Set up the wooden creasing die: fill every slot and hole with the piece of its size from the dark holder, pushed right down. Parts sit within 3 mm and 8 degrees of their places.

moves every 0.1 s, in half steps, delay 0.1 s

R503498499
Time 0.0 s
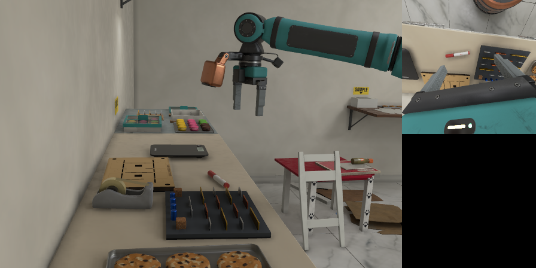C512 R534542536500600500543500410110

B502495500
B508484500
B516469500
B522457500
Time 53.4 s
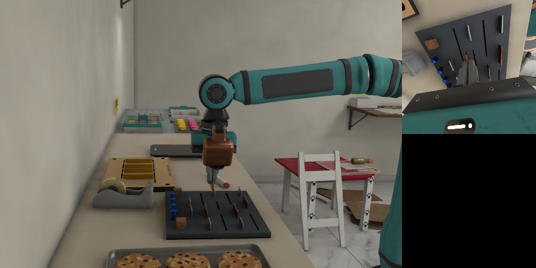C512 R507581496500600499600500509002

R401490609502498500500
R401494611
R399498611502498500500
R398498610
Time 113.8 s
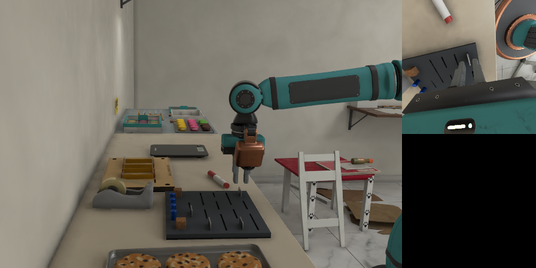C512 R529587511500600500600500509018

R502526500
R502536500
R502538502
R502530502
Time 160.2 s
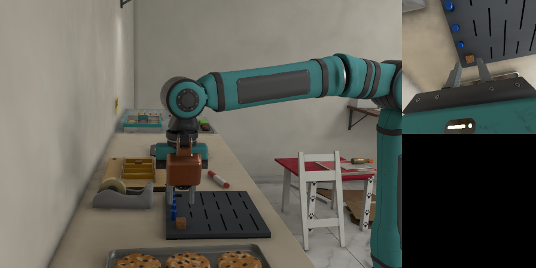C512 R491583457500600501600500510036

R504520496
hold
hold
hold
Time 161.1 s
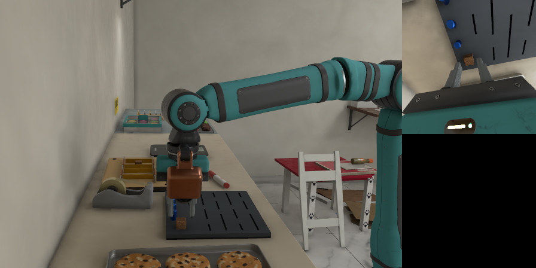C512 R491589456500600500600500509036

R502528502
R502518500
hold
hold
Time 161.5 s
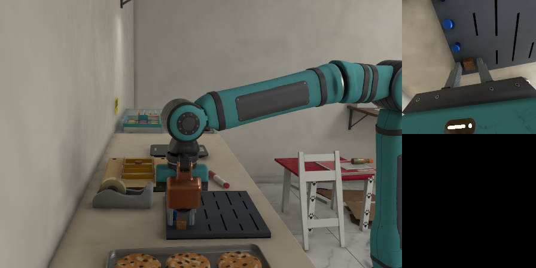C512 R491594456500600500600500509036

R502500500
R502498500500500500464
hold
hold
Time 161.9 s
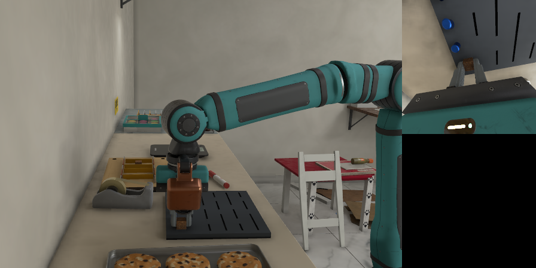C512 R491594456500600500600500509021

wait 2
R502488500
R502474502
R502446502
R499420506
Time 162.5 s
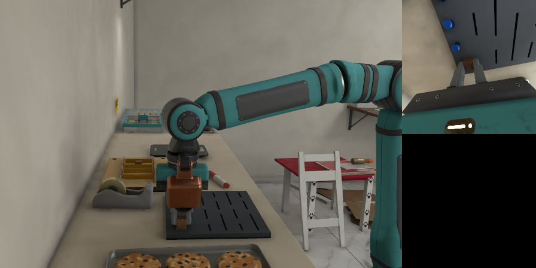C512 R491593456500600500600500509021

R494396520
R486388541
R471404574
R458430603500498500500
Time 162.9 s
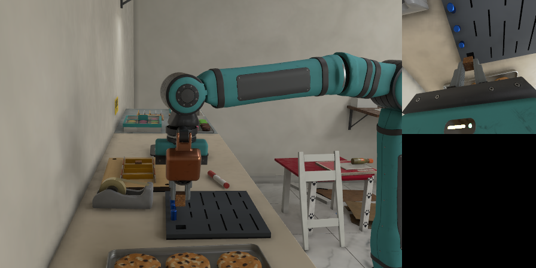C512 R490578460500600500600500509021

R450460624
R447478634
R446490637
R446494637502498500500
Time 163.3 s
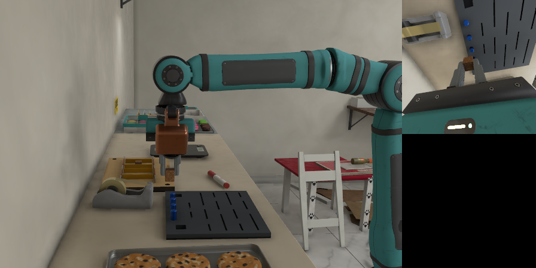C512 R482571478500600499599500510021

R443498639
R445498639
R445498639
R447498637502498502500
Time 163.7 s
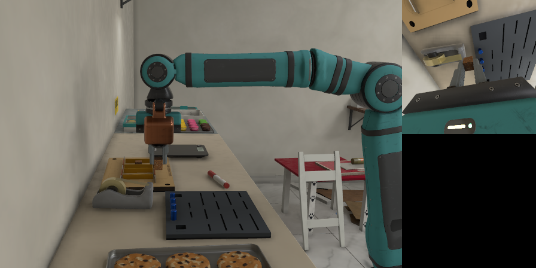C512 R473571499500600499599500511021

R446498637
R446498637
R446502637502498500500
R445508636
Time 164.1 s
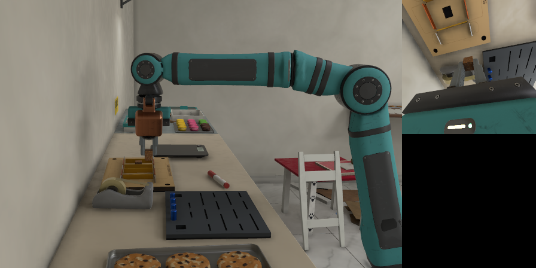C512 R464571520500600499599500512021

R448526627
R456544613502498500500
R467562583
R481568554
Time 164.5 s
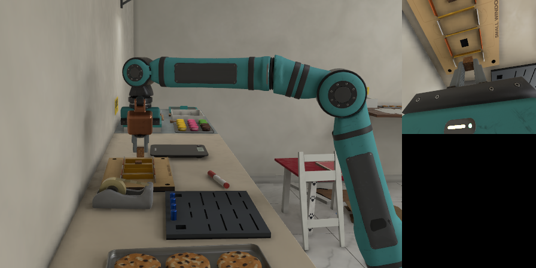C512 R456575540500600500599500513021

R493560525
R499544510
R502526502
hold
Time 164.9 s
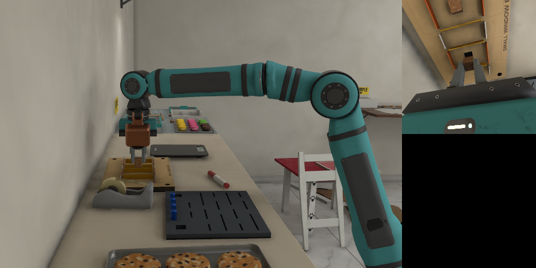C512 R454585545500600500599500513021

R502502500
hold
hold
R502508498
R502518498
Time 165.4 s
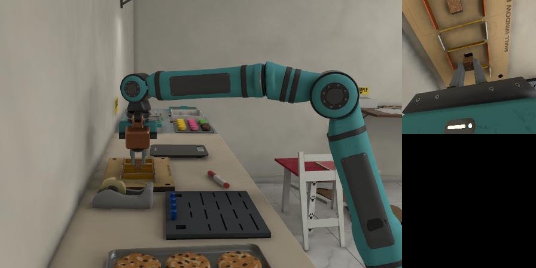C512 R454586545500600500599500513021

R502528498
R502530498
R502530498
R502530498
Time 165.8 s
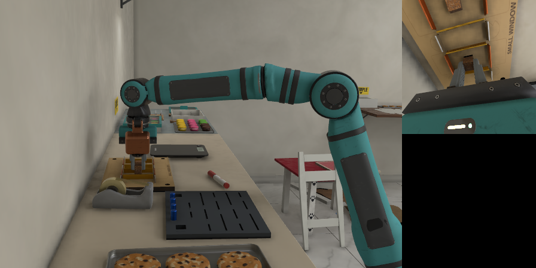C512 R454591545500600500599500513021

R502530500
R502530500
R502534500
R502536500
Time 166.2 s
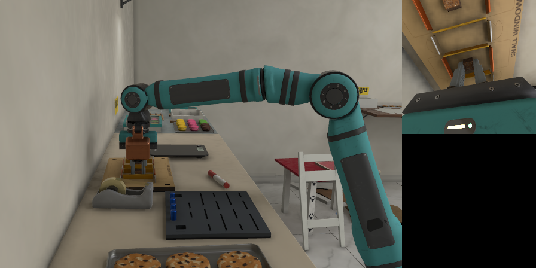C512 R454594545500600500599500513021

hold
R502528498
R502514498
R502498498
R502494498
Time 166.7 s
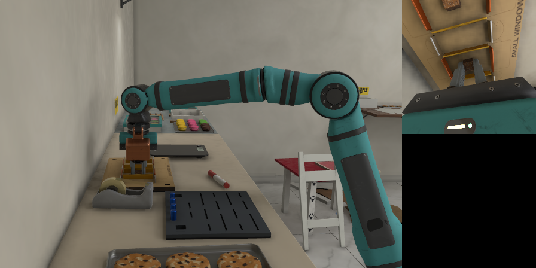C512 R454595545499600500599501513021

hold
hold
hold
R502494500500498502510
R502494500500498502508
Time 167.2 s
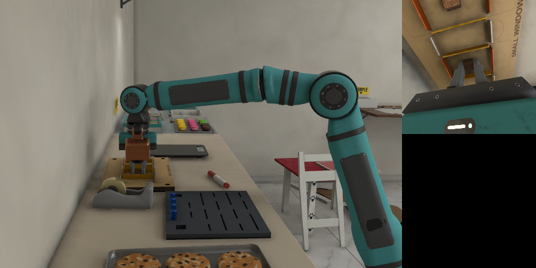C512 R454595545500600500599500513021

hold
R504496499500500500500
R504494499
R504486499
R502472498
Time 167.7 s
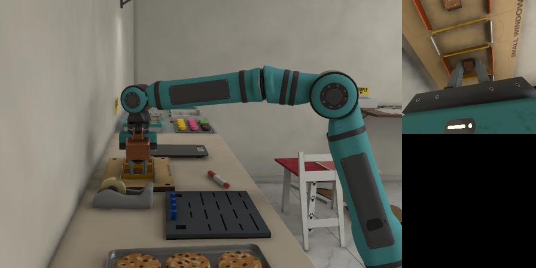C512 R454594545500600500599500514029

R502448498
R505426495498502500500
R512408484492510501500
R521400469484520500500
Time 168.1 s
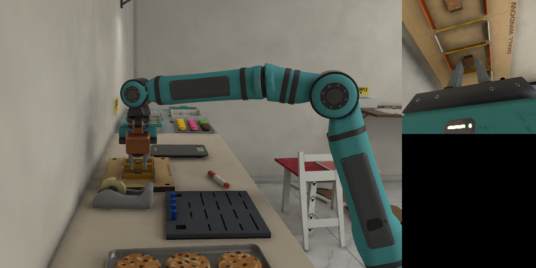C512 R454588545500600500599500514029

R535412446476528499500
R548432426470534499500
R557456409468536500500
R561474401468538502500
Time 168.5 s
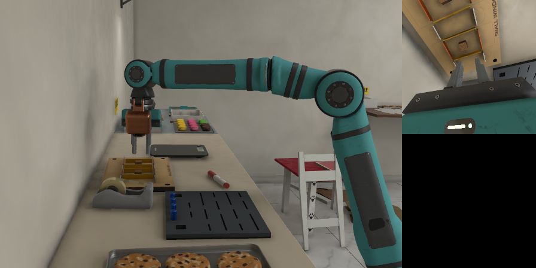C512 R458575538500599490600500501029

R564486398468538503500
R563494396466538505500
R564496396467538507500
R563500396467538508500
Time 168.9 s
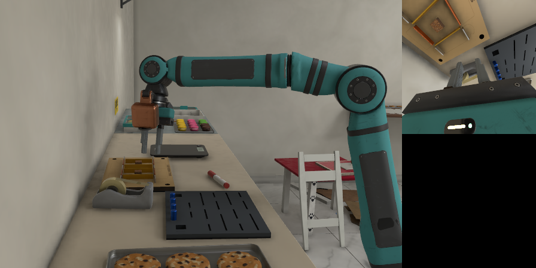C512 R467572523495596474598500481029

R565504395468538512500
R563512397469538514500
R560526406469538515500
R553540419471536514500
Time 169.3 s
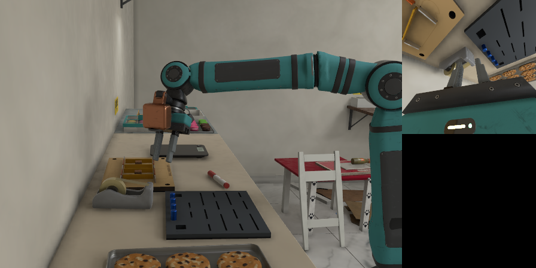C512 R476573507483590460592500461029

R539554442475530512500
R526560461482522510500
R514554480490514506500
R508540490
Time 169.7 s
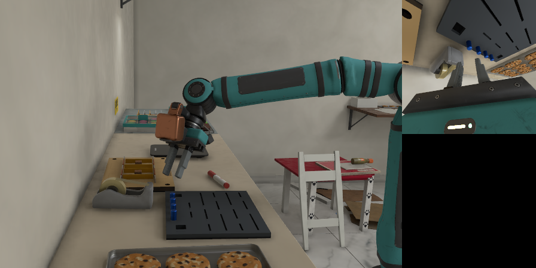C512 R483581496469582452584500446029

R505524497
hold
hold
hold
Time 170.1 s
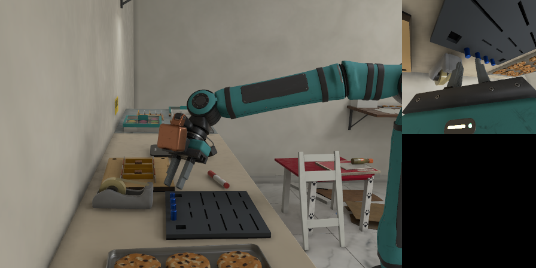C512 R484586495467581451582500443029

hold
R502512499
R502526499
R502536499
R503536501
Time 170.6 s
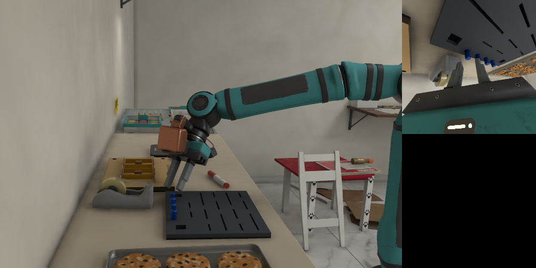C512 R484588495467581451582500443029

R503528501
R503518501
R502508499
hold
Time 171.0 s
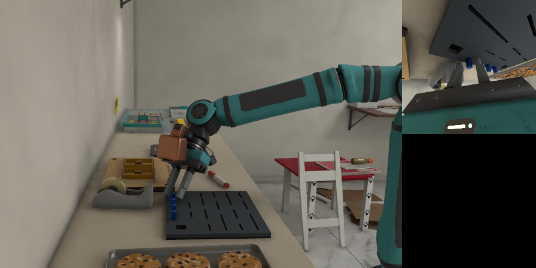C512 R484593495467581451582500443029

hold
R502498499500500500471
hold
hold
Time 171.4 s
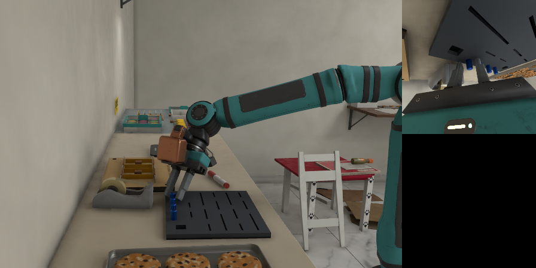C512 R483594495467581452582500443019

hold
R503494501
R503484501
R503468501
R501440504
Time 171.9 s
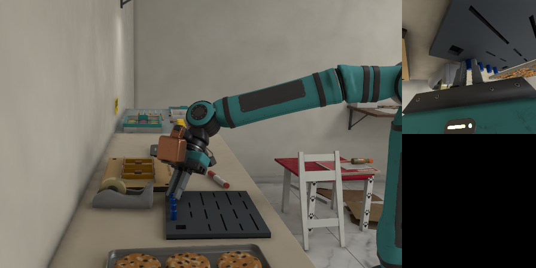C512 R483593495467581451582500443012

R495416513501502502500
R476414543500510500500
R457428576500520500500
R439454604498528501500
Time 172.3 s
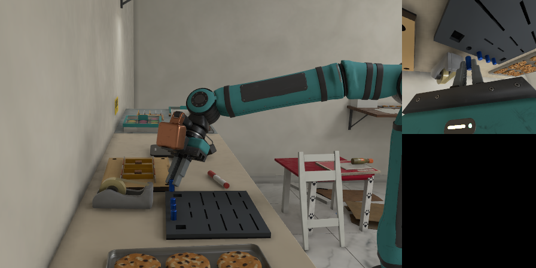C512 R482583497466581452582500442012

R430476620498532501500
R425488627501532502500
R425494630501534502500
R424496631501534501500
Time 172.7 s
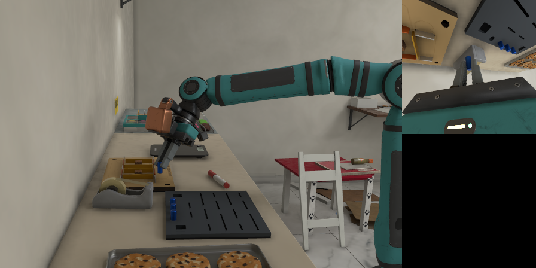C512 R472578514459581457572499431012

R425498630501534501500
R424498630502534501500
R424498631502534501500
R425498631502534501500
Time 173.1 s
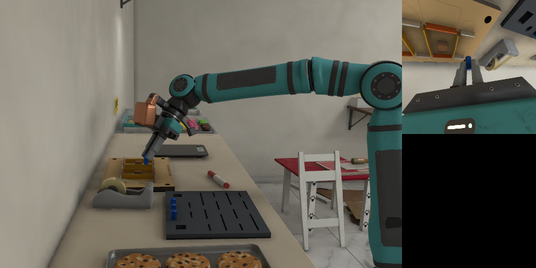C512 R460578534452581465559500419012

R423498631502534501500
R423498631500534500500
R422496631500534500500
R423498631502534501500
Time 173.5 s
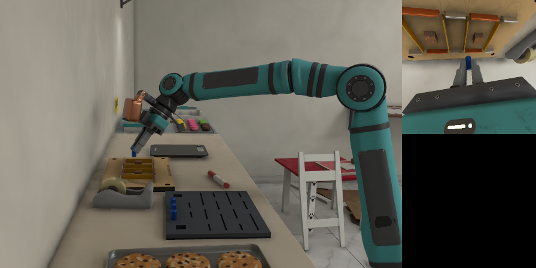C512 R448578554447581474544500410012

R424498631502534501500
R424500627502534501500
R428504624501534503500
R437518607501530502500
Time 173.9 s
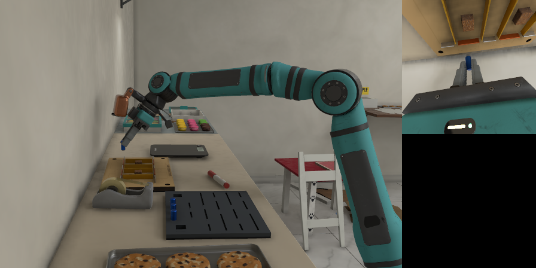C512 R436578575444581484527499404012

R452530583501526502500
R470536553502518500500
R486534526
R495522509
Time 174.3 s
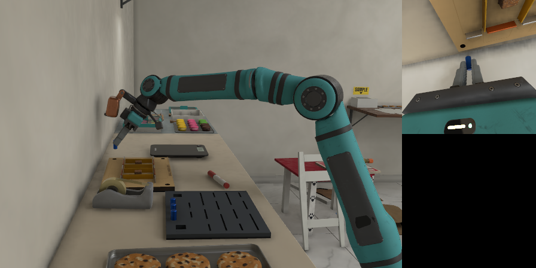C512 R427582589442581492513500401012

hold
hold
hold
hold
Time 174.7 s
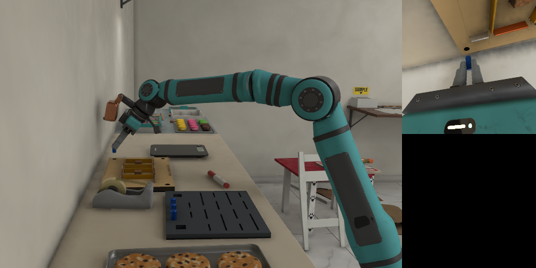C512 R426585591442581494511500401012

hold
R504508498
R504518498
R504528498
R502530500
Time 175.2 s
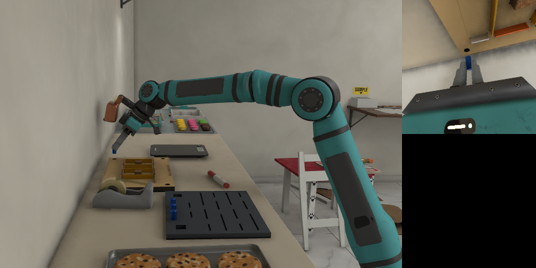C512 R426586591442581494511500401012

R502530500
R502530498
R500528498
R500524498
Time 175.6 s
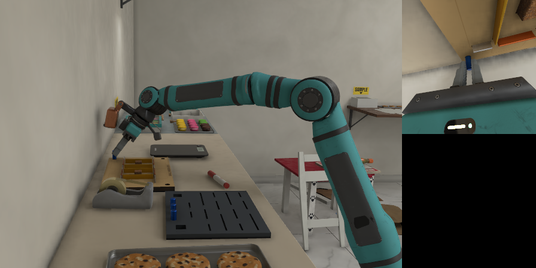C512 R426591591442581494511500401012

R498528498
R496530498
R496528498
R498520498
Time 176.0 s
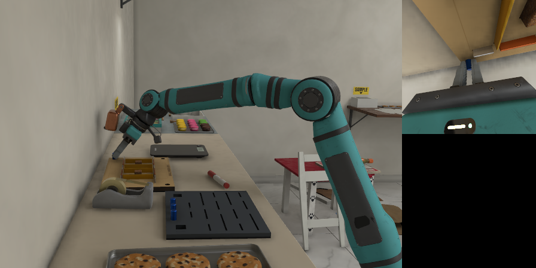C512 R426593591441580494511501401012

R500508500
R502498500
R504496500
hold
R504496498500500500500
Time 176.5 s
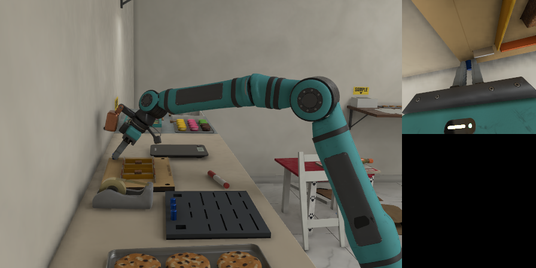C512 R426594591441581494511500401012

hold
hold
hold
R504496498500500500515
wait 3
